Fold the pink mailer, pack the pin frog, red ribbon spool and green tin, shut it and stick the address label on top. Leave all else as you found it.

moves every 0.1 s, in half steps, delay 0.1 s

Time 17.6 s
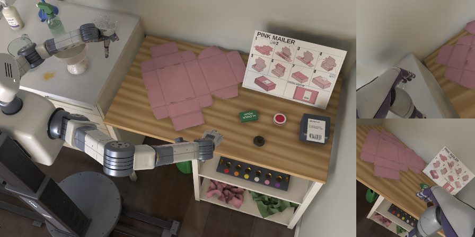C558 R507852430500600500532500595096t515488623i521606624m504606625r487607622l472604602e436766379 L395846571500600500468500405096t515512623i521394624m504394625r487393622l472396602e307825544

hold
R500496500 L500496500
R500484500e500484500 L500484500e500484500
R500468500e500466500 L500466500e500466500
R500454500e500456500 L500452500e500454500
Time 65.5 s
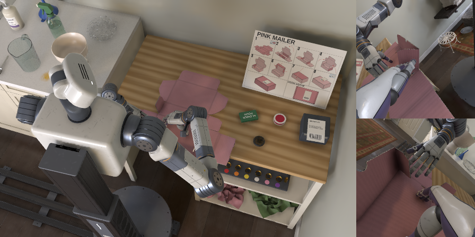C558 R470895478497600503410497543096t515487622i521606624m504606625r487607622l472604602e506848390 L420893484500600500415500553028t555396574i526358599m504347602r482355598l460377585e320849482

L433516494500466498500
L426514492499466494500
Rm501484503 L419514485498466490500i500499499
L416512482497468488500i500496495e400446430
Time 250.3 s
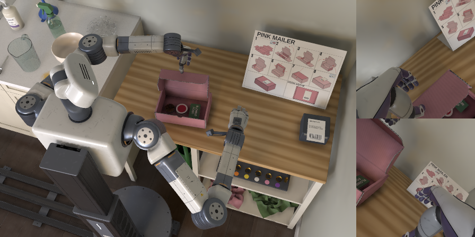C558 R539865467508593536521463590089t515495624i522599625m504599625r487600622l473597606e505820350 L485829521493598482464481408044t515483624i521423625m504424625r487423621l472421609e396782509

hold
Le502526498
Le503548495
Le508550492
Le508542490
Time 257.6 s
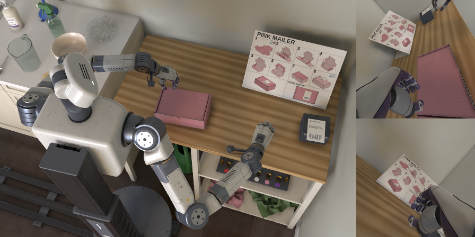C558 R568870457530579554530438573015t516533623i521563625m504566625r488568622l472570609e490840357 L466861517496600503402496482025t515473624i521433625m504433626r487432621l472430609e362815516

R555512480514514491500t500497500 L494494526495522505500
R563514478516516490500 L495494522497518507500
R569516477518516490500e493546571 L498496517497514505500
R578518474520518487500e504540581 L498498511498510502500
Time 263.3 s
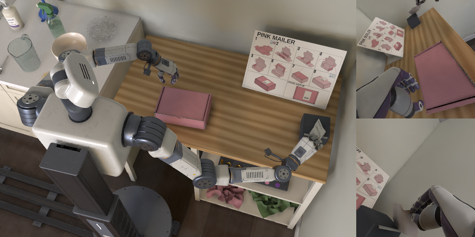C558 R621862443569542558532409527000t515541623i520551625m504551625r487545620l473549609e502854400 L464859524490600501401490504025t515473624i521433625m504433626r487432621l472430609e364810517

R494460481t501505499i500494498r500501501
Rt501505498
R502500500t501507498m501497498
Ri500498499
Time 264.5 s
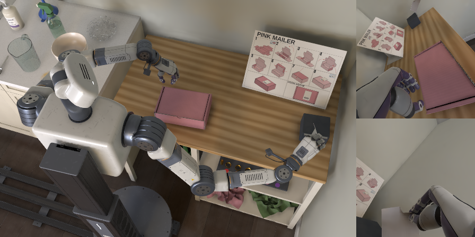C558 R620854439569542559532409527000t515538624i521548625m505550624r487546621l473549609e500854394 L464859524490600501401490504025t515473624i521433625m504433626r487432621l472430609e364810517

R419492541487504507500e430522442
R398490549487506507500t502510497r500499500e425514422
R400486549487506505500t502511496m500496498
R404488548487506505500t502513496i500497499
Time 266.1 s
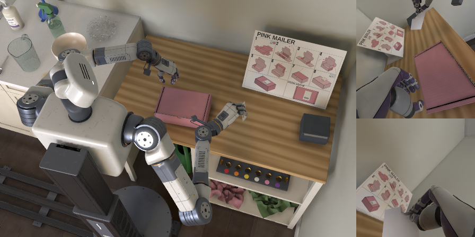C558 R542849475570557543537420547000t515539624i521549625m504550624r487545621l473549609e492841359 L464859524490600501401490504025t515473624i521433625m504433626r487432621l472430609e364810517

R402500547500492492500t502510497i499497498
R402502547500490490500t502512496i499496498m501497498
R404502546500490490500
R401502545500490492500i500496498m501496498
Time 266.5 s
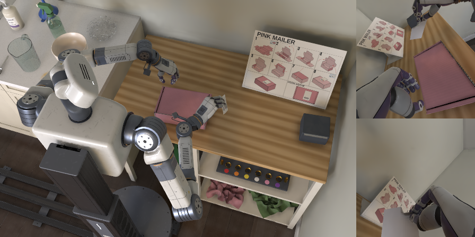C558 R521849485571552547528417549000t515539624i520548625m504550624r487545621l473549609e485850366 L464859524490600501401490504025t515473624i521433625m504433626r487432621l472430609e364810517

R401500545500490492500m500496498
R401502545500490492500
R404502546500490492500t503511497i500497499
R404502546500490492500t502510497i500498499m500497498
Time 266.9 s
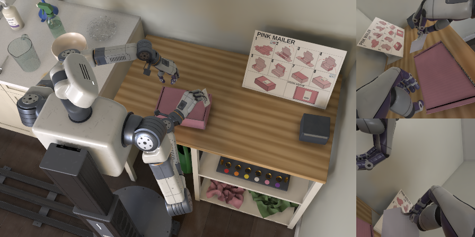C558 R502849493571548551520416550000t515539624i521548625m504550624r487545621l473549609e475858375 L464859524490600501401490504025t515473624i521433625m504433626r487432621l472430609e364810517

R409502543498492492500t502509497
R443500527499494494500t502510496i499497498
Rt502508497
Rt502510497
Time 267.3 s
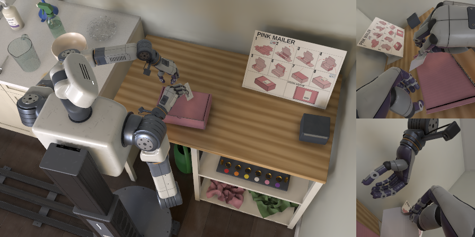C558 R481849503571543555511415552000t515539624i521548625m504550624r487545621l473549609e466863384 L464859524490600501401490504025t515473624i521433625m504433626r487432621l472430609e364810517

Rt502508498i500498499
Ri500499499
hold
hold
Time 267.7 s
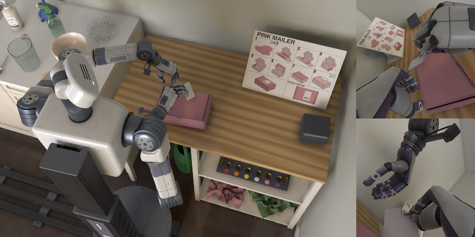C558 R481849503571543556511415552000t515539624i521548625m504550624r487545621l473549609e467863384 L464859524490600501401490504025t515473624i521433625m504433626r487432621l472430609e364810517

R500502500
hold
hold
hold
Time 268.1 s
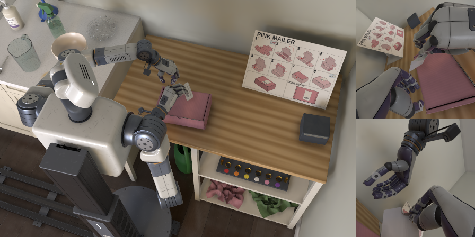C558 R481849503571543556511415552000t515539624i520548625m504550624r487545621l473549609e467863384 L464859524490600501401490504025t515473624i521433625m504433626r487432621l472430609e364810517

R509500514
R520502526
R522506526
R517510519
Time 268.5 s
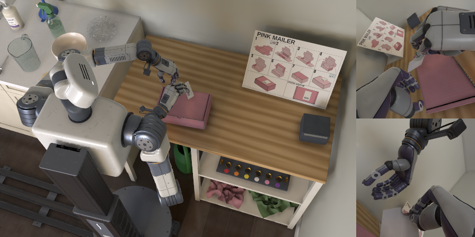C558 R483849506571543556511415552000t515539624i520548625m504550624r487545621l473549609e467863386 L464859524490600501401490504025t515473624i521433625m504433626r487432621l472430609e364810517

R506514507
R497516495
R489518486
R486518483
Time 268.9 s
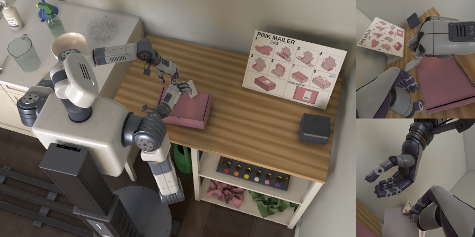C558 R485852508571543556511415552000t515539624i520548625m504550624r487545621l473549609e468863387 L464859524490600501401490504025t515473624i521433625m504433626r487432621l472430609e364810517

R487520480
R489522480
R489524478
R489524480
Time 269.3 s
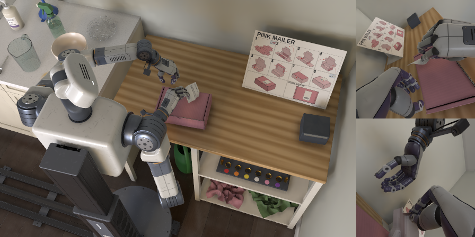C558 R482857504570544556511415552000t515539624i520548625m504550624r487545621l473549609e468862383 L464859524490600501401490504025t515473624i521433625m504433626r487432621l472430609e364810517

R492526481
R494528481 L502502500
R494526483 L509506496
R495526487 L517508492
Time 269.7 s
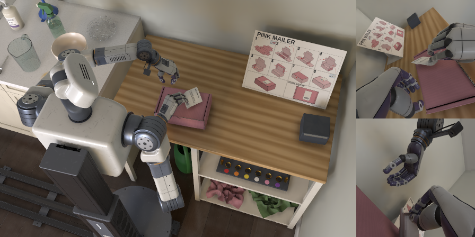C558 R480862499571543556511415552000t515539624i520548625m504550624r487545621l473549609e468861379 L464859524490600501401490504025t515473624i521433625m504433626r487432621l472430609e364810517

R498524490 L525512490
R498522492 L529514492500502500500
R498520492 L530514489
R499520494 L528514490
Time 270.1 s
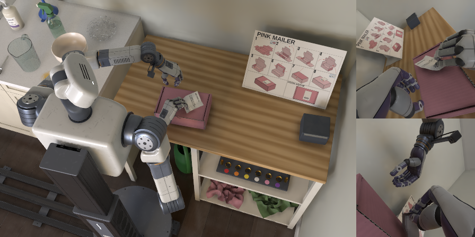C558 R480867497571543556511415552000t515539624i520548625m504550624r487545621l473549609e469860377 L469861522490600500401490505025t515473624i521433625m504433626r487432621l472430609e369811516

R499518496 L526514490
R499516496 L525512490
R500510498
Rt503509497i500498499 L504502499
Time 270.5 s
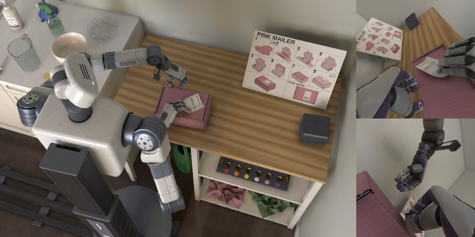C558 R479871496571543556511415552000t515539624i520549625m504549623r487545621l473549609e469860377 L475864520490600501401490505025t515473624i521433625m504433626r487432621l472430609e374812513

Rt503508497m501498499 L500500500
hold
R502500500500498500500
R503492497500486500500e540486487
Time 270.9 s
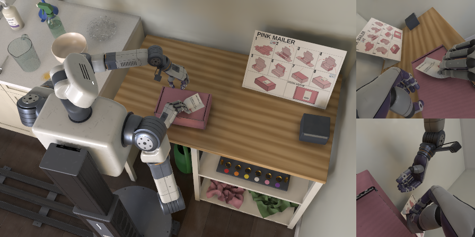C558 R479872496571543556511415552000t515539624i521548625m504549623r487545621l473549609e469860377 L475864520490600501401490505025t515473624i521433625m504433626r487432621l472430609e375812513

R505484493500472500500
R506486490500464500500
R506494490500462502500
R507498492500462502500
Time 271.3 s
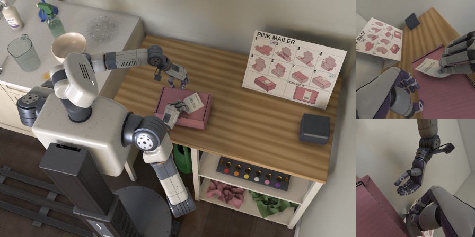C558 R479870495562543565503415553000t515539624i521548625m505549623r487545621l473549609e481855373 L475864520490600501401490505025t515473624i521433625m504433626r487432621l472430609e375812513

R509498494500462500500
R509500496500462500500
R509502496500462500500
R510502498500464500500
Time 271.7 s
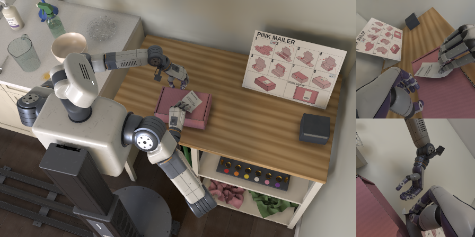C558 R480869494541544580489415552000t515539624i521548625m505549623r487545621l473549609e501844371 L475864520490600501401490505025t515473624i521433625m504433626r487432621l472430609e375812513

R512504499500464500500
R510510500500462500500
R510516500500466500500
R508512500500478500500
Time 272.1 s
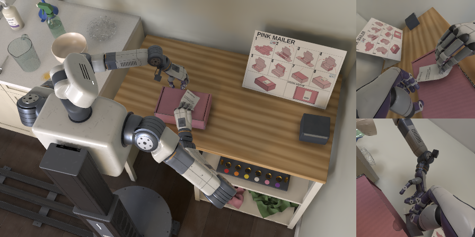C558 R482870494514544589473415546000t515539624i521548625m505549623r487545621l473549609e517832376 L475864520490600501401490505025t515473624i521433625m504433626r487432621l472430609e375812513

hold
L500500500
hold
R500502500 L504502499
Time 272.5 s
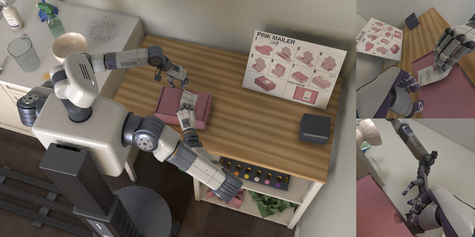C558 R482872494506543590469415543000t515539624i521548625m505549623r487545621l473549609e522828379 L475864520490600501401490505025t515473624i521433625m504433626r487432621l472430609e375812513

L517508492e514490499
L529516483e528482496
Rt503511496i500497498 L536520480e536492488
Rt503509497i500498499 L535520482e535502484
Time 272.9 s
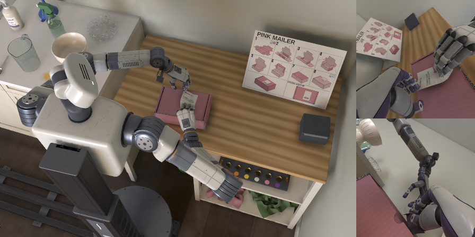C558 R482872494506544590469415543000t515539624i521548625m505549623r487545621l473549609e522828379 L479866518490600500401490505025t515473624i521433625m504433626r487432621l472430609e378810513

L531522481
Rt503510497i499497499 L525522484
Rt503512496i499496498 L516524490
L505524497
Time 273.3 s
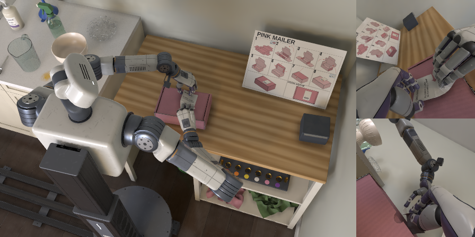C558 R482872494506544590469415543000t515539624i521549625m505549623r487545621l473549609e522828379 L485871514490600500401490505025t515474624i521433625m504433626r487432621l472430609e385811509

Rt503508498i500497499 L502524498
L500524498
hold
L498512500m500497501
